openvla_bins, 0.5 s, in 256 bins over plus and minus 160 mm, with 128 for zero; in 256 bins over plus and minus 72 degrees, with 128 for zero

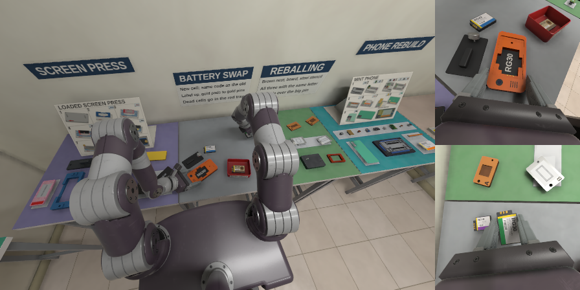R 214 -80 893, 48 31 82, 36 78 -51, 42. L -126 168 759, 59 -2 81, 63 63 -45, 77. Base. Camera 737, 0 -58 -81

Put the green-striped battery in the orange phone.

100 142 112 143 126 161 91 128 128 128 128 128 128 182 128 128 128
